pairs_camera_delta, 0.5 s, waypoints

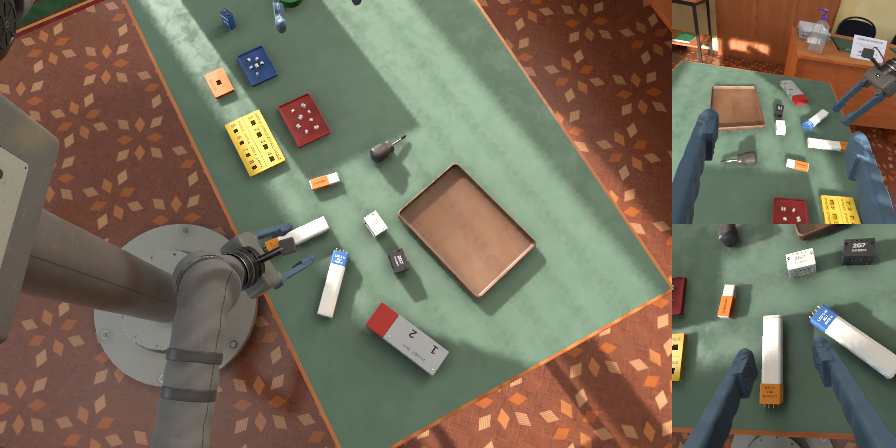R -78 42 962, 43 -18 89, 55 83 -10, 56. L -28 -362 874, 38 92 7, -92 39 -11, 124. Camera 1055, -1 -25 -97

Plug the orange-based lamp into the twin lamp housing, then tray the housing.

R: position x=+30 y=-44 z=+65 rotation rx=-7.7 ry=+1.1 rz=+8.3 | L: position x=+0 y=+0 z=+0 rotation rx=-0.1 ry=+0.0 rz=-0.1
